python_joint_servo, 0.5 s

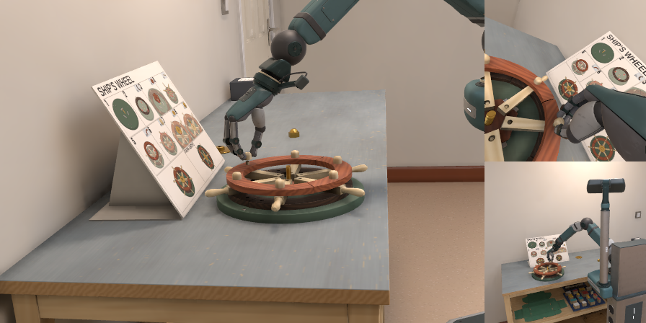R joints -30 42 86 15 0, 632 347 85, 0 0 -100, 87 50 0, 9, tips 14 35 124, 24 60 125, 6 58 125. Torso joints 597. Base. Camera 341 1669 417, 22 -94 -25, -98 -21 -7
arm.servo_j([-0.523, 0.740, 1.506, 0.255, -0.002])
arm.gripper.move(0.009)
arm.move_thumb(0.014, 0.035, 0.124)
arm.move_index(0.024, 0.060, 0.125)
arm.move_middle(0.006, 0.058, 0.125)
torso.move(0.597)
base.move(0.000, 0.000, 0.000)

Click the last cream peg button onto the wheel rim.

arm.servo_j([-0.521, 0.755, 1.502, 0.249, 0.005])
arm.gripper.move(0.000)
arm.move_thumb(0.015, 0.043, 0.122)
arm.move_index(0.023, 0.055, 0.124)
arm.move_middle(0.006, 0.054, 0.124)
